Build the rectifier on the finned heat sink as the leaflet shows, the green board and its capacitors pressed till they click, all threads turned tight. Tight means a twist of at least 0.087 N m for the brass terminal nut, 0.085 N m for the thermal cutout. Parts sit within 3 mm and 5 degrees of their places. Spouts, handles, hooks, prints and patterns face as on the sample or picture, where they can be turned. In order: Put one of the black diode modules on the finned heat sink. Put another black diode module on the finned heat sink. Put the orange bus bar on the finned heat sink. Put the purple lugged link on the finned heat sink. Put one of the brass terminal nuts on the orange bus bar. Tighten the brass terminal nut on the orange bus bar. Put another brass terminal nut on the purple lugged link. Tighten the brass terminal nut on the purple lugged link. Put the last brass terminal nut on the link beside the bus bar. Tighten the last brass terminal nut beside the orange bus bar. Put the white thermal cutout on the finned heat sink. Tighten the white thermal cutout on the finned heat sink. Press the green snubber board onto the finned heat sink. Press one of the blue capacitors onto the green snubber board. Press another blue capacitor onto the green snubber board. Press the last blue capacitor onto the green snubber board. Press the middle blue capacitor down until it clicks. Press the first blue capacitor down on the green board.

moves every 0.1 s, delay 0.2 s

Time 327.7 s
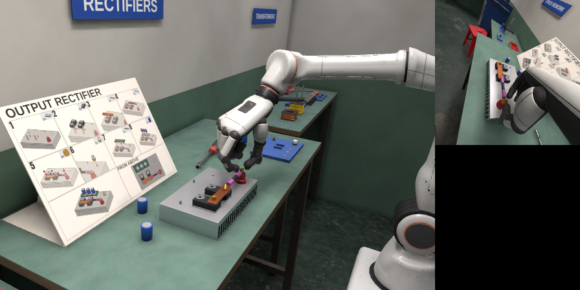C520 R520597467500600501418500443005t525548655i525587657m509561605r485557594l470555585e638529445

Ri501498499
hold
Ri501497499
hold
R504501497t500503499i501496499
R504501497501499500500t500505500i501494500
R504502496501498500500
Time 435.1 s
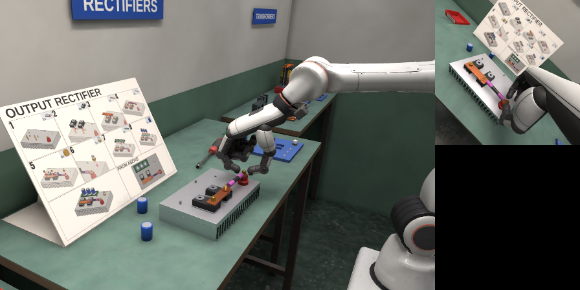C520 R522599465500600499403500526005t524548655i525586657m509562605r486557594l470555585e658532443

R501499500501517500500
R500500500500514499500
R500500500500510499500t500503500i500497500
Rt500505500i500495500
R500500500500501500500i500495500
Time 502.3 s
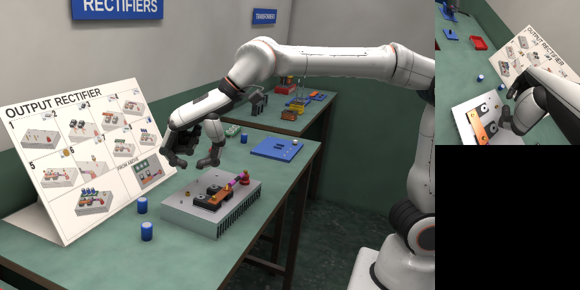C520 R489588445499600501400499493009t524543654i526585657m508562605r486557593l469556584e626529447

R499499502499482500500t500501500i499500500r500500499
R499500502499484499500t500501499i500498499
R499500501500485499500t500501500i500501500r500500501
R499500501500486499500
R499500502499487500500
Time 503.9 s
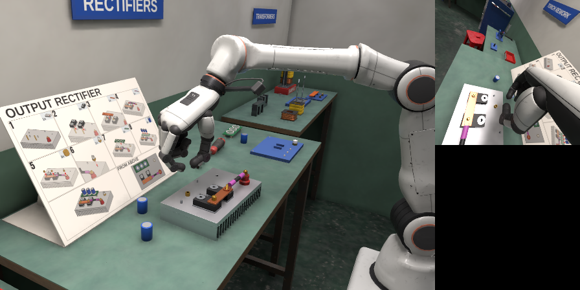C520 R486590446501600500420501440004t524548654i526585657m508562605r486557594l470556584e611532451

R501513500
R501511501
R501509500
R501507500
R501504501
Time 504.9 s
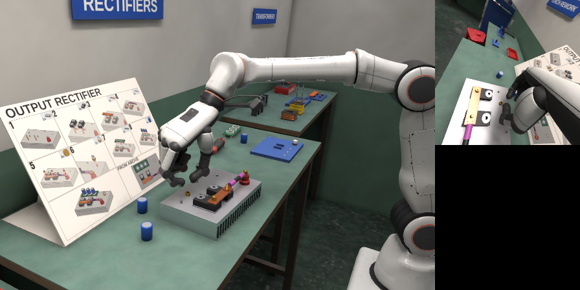C520 R486599446501600500420501440004t524548654i526585657m508562605r486557594l470556584e611532451

hold
R502501499
R503504497
R504507495
R505507495
R504508497
R502508499
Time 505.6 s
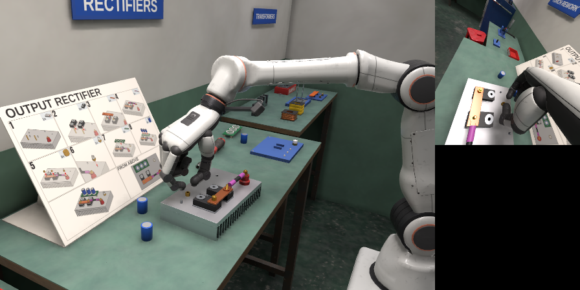C520 R487601445501600500420501440004t524548654i526585657m508562605r486557594l470556584e612532451

R501508500
R501506500
R501504501
R501503501
hold
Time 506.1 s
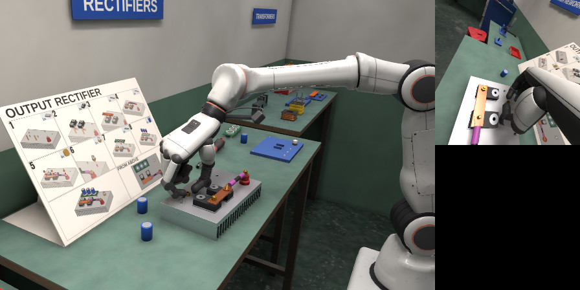C520 R488605444501600500420501440004t524548654i526585657m508562605r486557594l470556584e613532451

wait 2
R502500500
R502501500i499500500
hold
R501501500
hold
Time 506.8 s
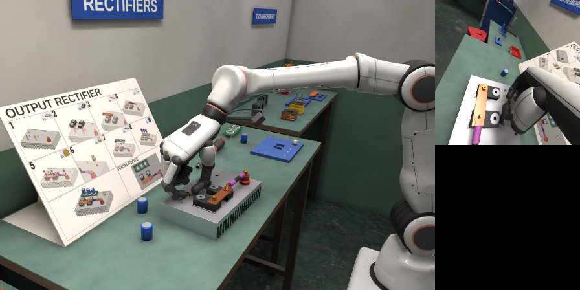C520 R488606444501600500420500440004t524548654i525585656m508562605r486557594l470556584e613532451

hold
Ri500500501
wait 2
R501499501i500500501
R501497501
R501496501i500501501
Rm499500500
hold
Rt500503500i501496499
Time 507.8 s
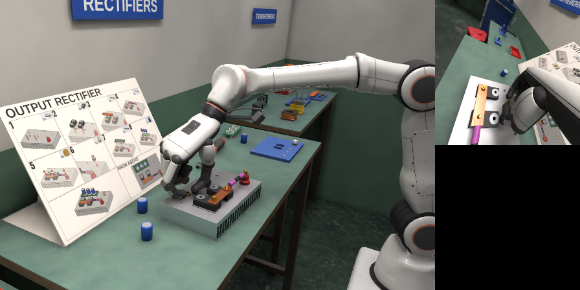C520 R488605444501600500420500440004t524548654i526585657m508562605r486557594l470556584e613532451

Rt500505500i501494499
hold
Rt500504500i501495500
Rt500503500i501495500
Rt500498500i499500500
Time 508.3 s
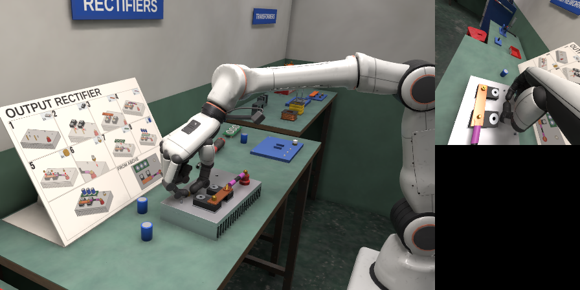C520 R488605444501600500420501440000t525553654i527580657m508562605r486557594l470556584e613532451

Rt500500498i499498498m500500499r500500499l500500499
Rt500503498i500497498m501500495r500500496l500500496
Ri500496498l501500496
Rm501500495r500500496l501501496
Rt501502499i500498499m501500496r500500496l501501496
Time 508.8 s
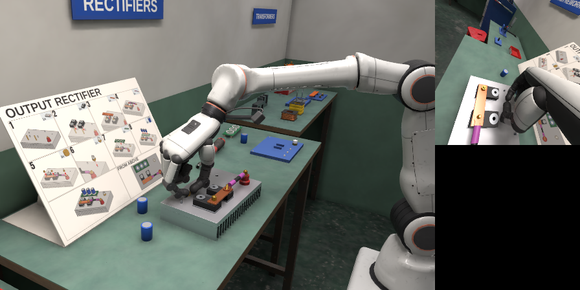C520 R488605444501600500420500440000t524552654i527578656m508562602r486557591l470556582e613532451

Rm500500496r500500496
Rr500501497l500501498
Rr500502498
hold
hold
R501498500
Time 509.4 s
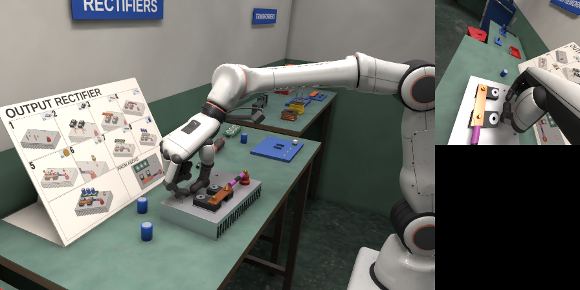C520 R488605444501600500420500440000t524552654i526578656m509562596r486558585l470557577e613532451

R501497500
R501496501
R501494501
R501492500
R501491500
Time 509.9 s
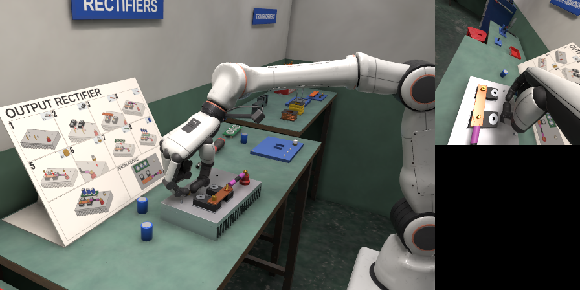C520 R488604444501600500420501440000t525552654i526578656m509562596r486558585l470557577e613532451

R501491500
R501492501
R501493501
R501495501
hold
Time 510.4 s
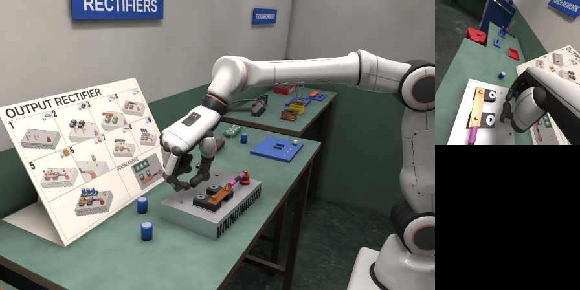C520 R488600444501600500420500440000t525552654i526578656m509562596r486558585l470557577e613532451

hold
hold
R502495500500502500500
R504490500500503500500
R509485500500507501500
R516484501500511501500
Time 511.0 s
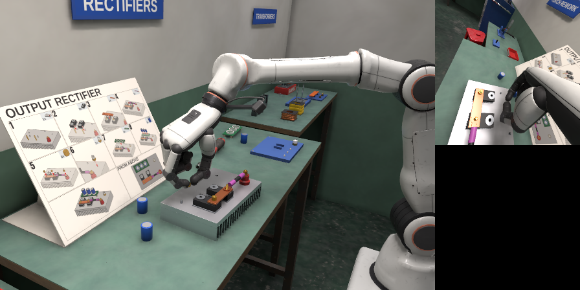C520 R488598444501600500419501442000t525552654i526578656m509562596r486558585l470557577e613532451

R524485501500517500500t500503499
R531487502500523500500i500497499
R534490502501524500500t500504499m500501498r499501498l500500499
R532495502501521500500i501496498m500501497r499501497l500501498
R526499501501516500500t500505498i501495498m500501496r500501497l500501497
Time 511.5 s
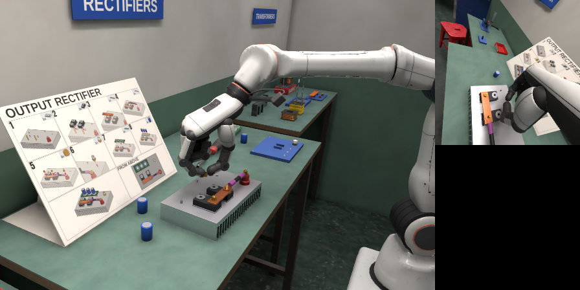C520 R499591445500600499405500469000t524552654i526578657m509562596r486559585l470557577e629529448

R520502501500511500500i501495497m500501496r500501497
R513504501500506499500r500501497l500501498
R507506501501503499500m500500498r499502498
R503506500
R502504500t501504498i501496498
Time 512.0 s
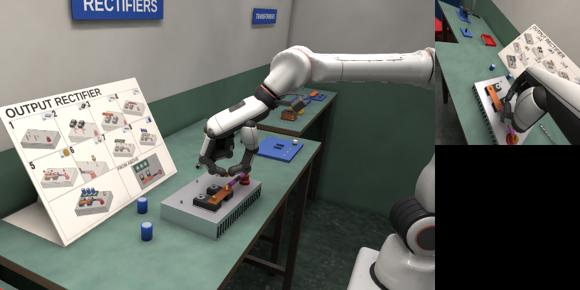C520 R510592446500600499400500492000t524553655i526578657m509564590r486560580l469559573e646530446

R501502501t501502499i500498499m500500502r500499501l501499501
Rm500499504r500499503l501499503
Rm500499505r500498504l501498503
Rl501499503
hold
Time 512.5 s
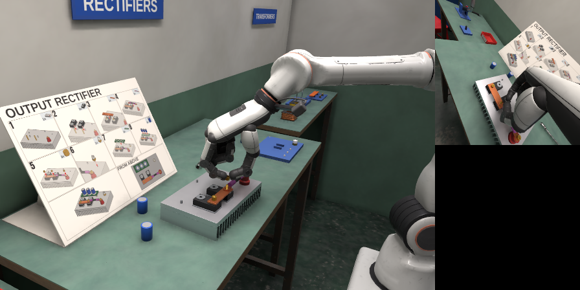C520 R510594446500600500400500492000t524553655i526578657m509563592r485560582l469558575e646530446

hold
R501500498
R501501496m500500502r500500501
R500501495
R500500496
R501501496
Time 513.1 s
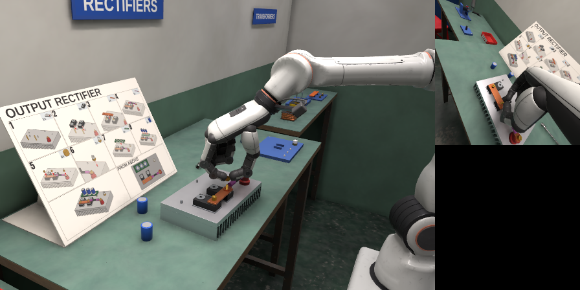C520 R511594445500600500400500492000t524553655i526578657m509562595r486559585l469557577e647530446

R501501497
hold
hold
hold
hold
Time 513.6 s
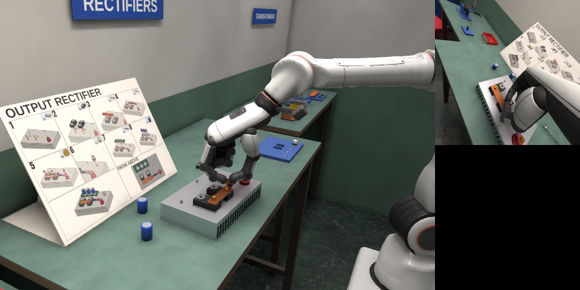C520 R510595443500600500400500492000t524553655i526578657m509562596r486559585l469557577e647530447

hold
R501500500
R501501500
R501501501
R501501501
hold
R501501500
hold
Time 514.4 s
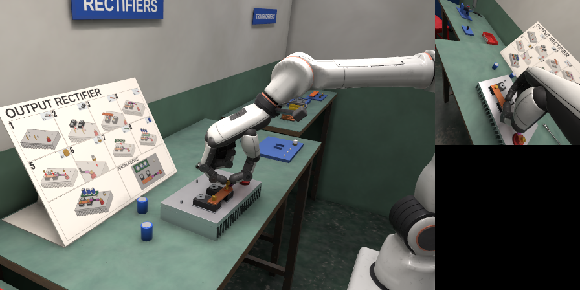C520 R511596443500600500400500492000t524553655i526578657m509562596r486559585l469557577e647530447

R500502500
R500502501
hold
R501500501
hold
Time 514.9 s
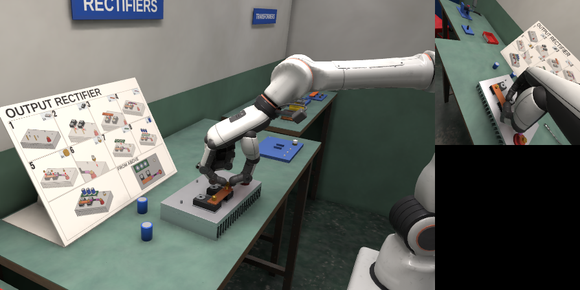C520 R510597443500600500400500492000t524553655i526578657m509562596r486559585l469557577e647530447

hold
hold
hold
R501500500
R501501500
hold
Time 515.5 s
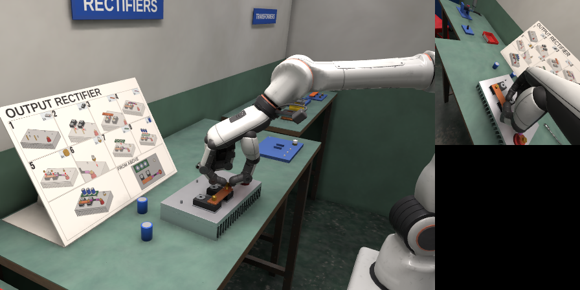C520 R511597443500600500400500492000t524553655i526578657m509562596r486559585l469557577e647530447

R501500501t499502499
R501500501i501497498
R501501501
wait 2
Rt500503499i500496499m500500499r500500499
Rm500500498r500500498l501500499
Rt500504498i500495498m500501497r500501497l501501498
Ri501494497m500501496r500501497l500501497
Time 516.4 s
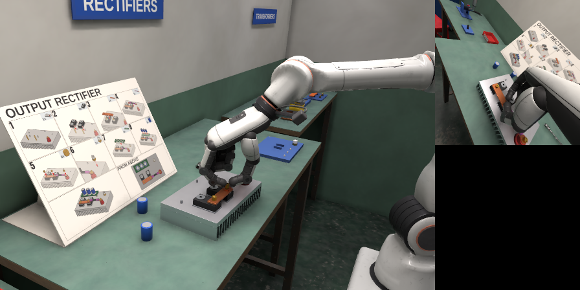C520 R511597443500600500400500492000t524553654i526579657m509562596r486559585l469557577e647530447

Rt501506497i502493496m500501496r500501497
Rt501507497i502492496r500501497l500501498
R501500501500501500500m500500498
R501500500500503500500
R501500500500505500500l501500499
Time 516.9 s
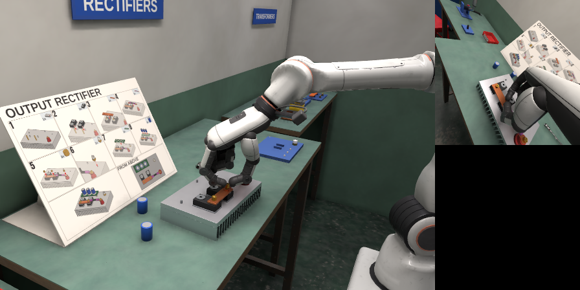C520 R511597443500600500400500492000t524553654i527578657m509564590r486560580l469559573e647530447

R501500500499509500500
R501500501500513500500
R501500501500516500500
R501500501500518500500
R501500501500520500500
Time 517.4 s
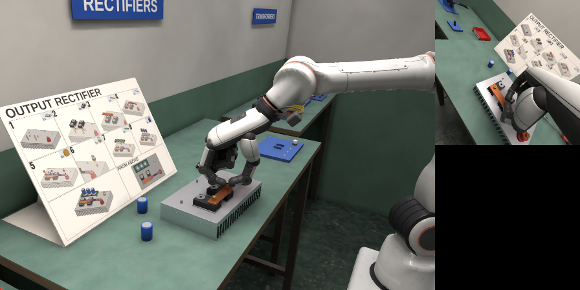C520 R510597443501600500400501508000t523553654i527578657m509563590r486561580l469559572e647530447

R501500501500521500500
R501501500500524500500
R501501500501527500500
R501501501501532500500
R501501501500534500500
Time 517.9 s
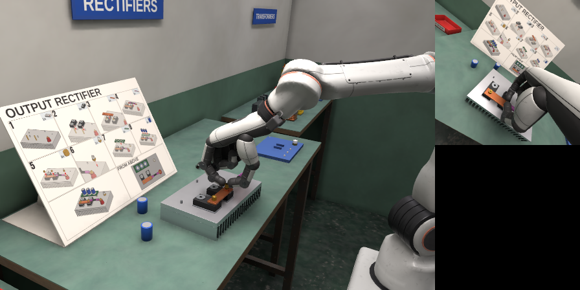C520 R511597443500600499412500548000t523553654i527578657m509563589r486561580l469559572e645530449

R501501500500534499500
R501501500500530499500
R501501500500523499500
R501501500500515499500
R501501500500508498500
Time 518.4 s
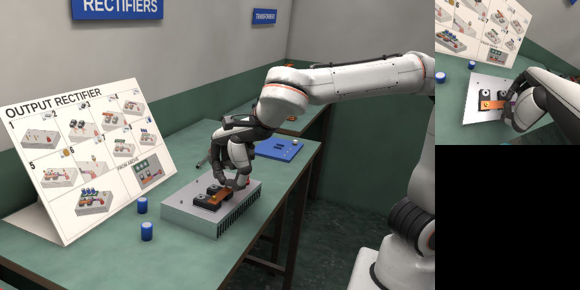C520 R511597443499600500454499589000t523553654i527578657m509563589r486561580l469559572e632529446

hold
hold
Rt502506498i501494497
Rt501502499i500498499
Rt500499500i500501500
Rt500498500
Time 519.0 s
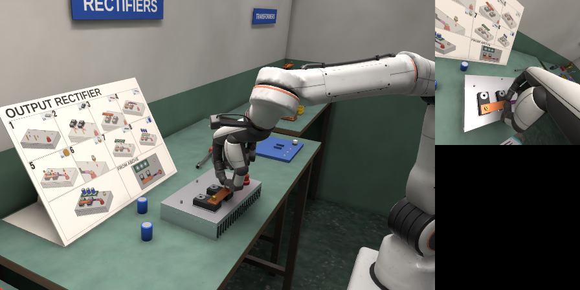C520 R511597443500600500464500593000t523553654i527578657m509563589r486561580l469559572e627529445

Rt500497500i500502500
Rt500497500i500503500
Ri500504500
Ri499504500m500500502r500499501l500499501
Ri499502500m500499508r500499502l500498505
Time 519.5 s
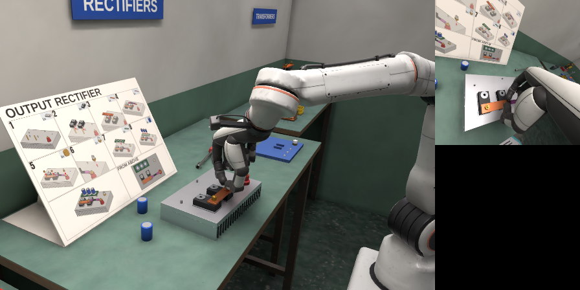C520 R511598443500600500463500593000t523551654i527581657m509563589r486561580l469559572e627529445

Rt501499500m500498510r500498509l500498504
Rm500499510r500498506l501498508
R500498501500496501500m500500507l501499505
R501498501500491501500i499500500m500500503r500500503l501500504
R502498501500481500500m500500503r500500503l501500502
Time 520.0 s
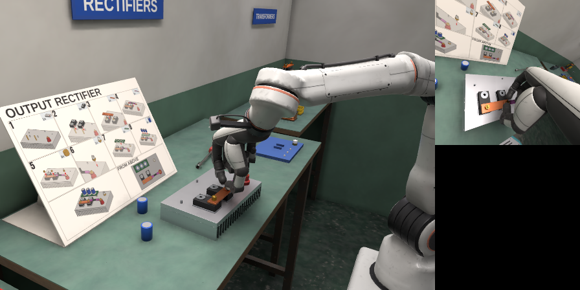C520 R511598443500600500463500593002t524549654i526584657m509561600r486558587l469556578e627529445

R501499501500471500500l500500503
R501499501499463500500r500500503l500500502
R501498501499460500500r500500503l500500502
R501498501500463501500l501499501
R501498501500468502500t500499501i500501500r500499502
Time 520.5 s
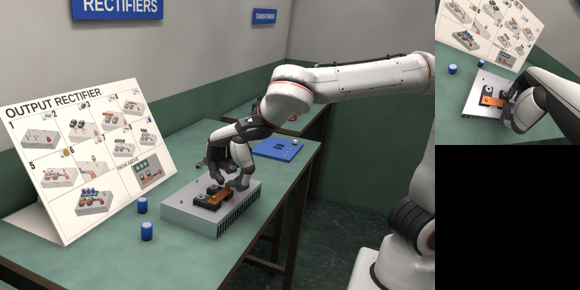C520 R511598443501600500428501570003t524549654i525584657m509561605r486558591l469556583e638529448

R501499501499471501500
R501499501499475501500t500499500
R501499501499479501500
R501498501499483501500
R500499501499488501500
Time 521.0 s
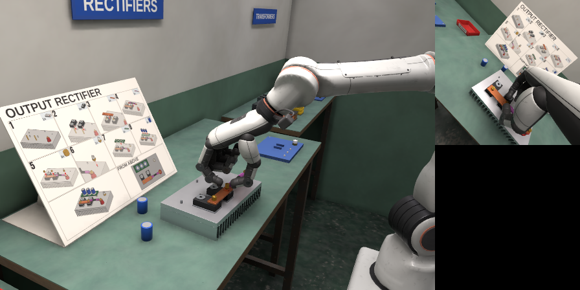C520 R511598443501600501402501518004t524548655i525585657m509562605r486557594l470555585e647530448

R500499501499492501500
hold
hold
R501499500500500500500
hold
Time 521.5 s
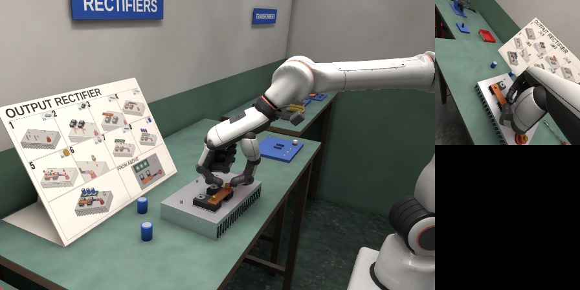C520 R510597443500600500400500497004t524548654i525585657m509562605r486557594l470555585e647530447

hold
R500500501
Rt500503500i500497500
R501500501500499500500t500505500i500495500
R502500501t500505500i500495500
Rt500504500i501494499
R501500500499501500500t500503500i501494499
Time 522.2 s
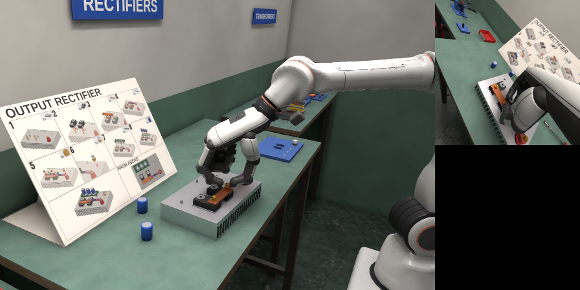C520 R510597443500600500400500496001t524550654i525583657m509562605r486557594l470555585e647530447

R501500500499504500500t500498500i501495500
R501500500500507500500t501501499i500498499r500501499
R501500500500510500500t501504497i500496497m500500496r500501496l500501497
R502500500500514500500t501507497i501494496m500499495r500500496l501501496
R502500501500518500500t501506497m500500495r499500496
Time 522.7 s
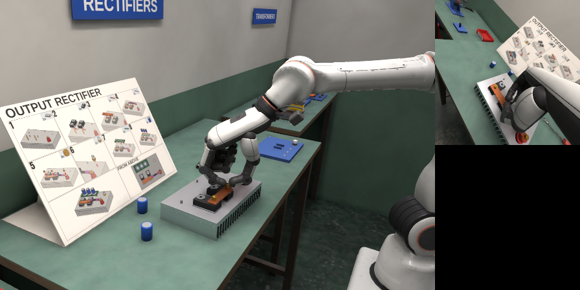C520 R510597443500600500400500501000t524552655i526578657m509562605r486557594l470555585e647530447

R501500501500522500500t501507497i502492496m500500495r499500496l501501496
R501500500501525500500m500500495r500500496
R501500500501527500500i501492496m500500496r500501496l500501497
R501500500500532500500m500500496r500501496l500501497
R501500500500536499500m500500496r500501496l500501497
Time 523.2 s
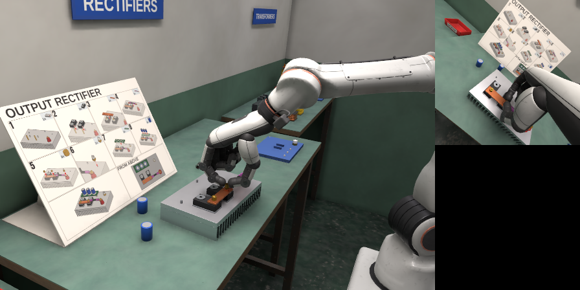C520 R511597443500600499407500537000t524553654i527579657m509561597r486557587l470557579e646530449

R501500500500536499500
R501500500500533499500t501505498i501494497m500501498r500501498l500500498
R501500500500525499500t500502499i500498499m500500501r500500501l500500501
R500500500500516499500t500499500i500501500m500500502
R501500500500503499500t500498500i500502500
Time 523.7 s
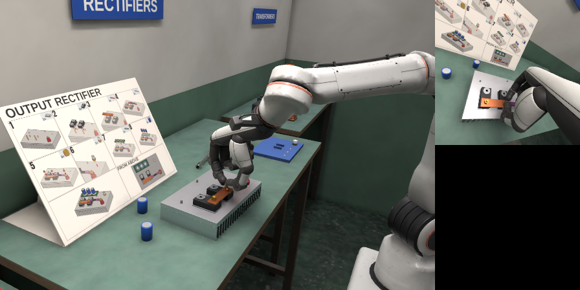C520 R511597443499600499447500585000t524553654i526579657m510562591r486558582l469558575e633529447

R501500500501491499500i500502500
R501500501501479499500t500497500i499503500
R501499501500472500500t500497500i499504500m500500501r500500501
R501498501499467500500t500498500m500501505r500499503l500499502
R501498501499465501500m499501506l500500504
